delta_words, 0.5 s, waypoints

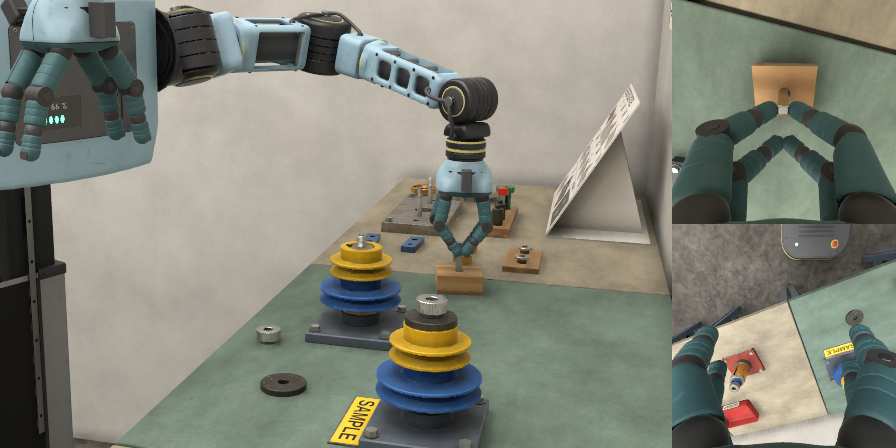R -241 130 885, 0 100 0, 57 0 82, 112, tips 19 -66 131, 19 66 131, -19 66 131, -19 -66 131. L 197 365 1406, 0 100 0, 100 0 -5, 7, tips 19 11 131, 19 -13 131, -19 -7 131, -19 6 131. Base. Camera 1302, 0 23 97, 100 -1 0

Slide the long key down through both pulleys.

R right 0 tipaway 0 L up 13 tipaway 0 close 7t500487494i500519491m500518490r500482490 B501500500
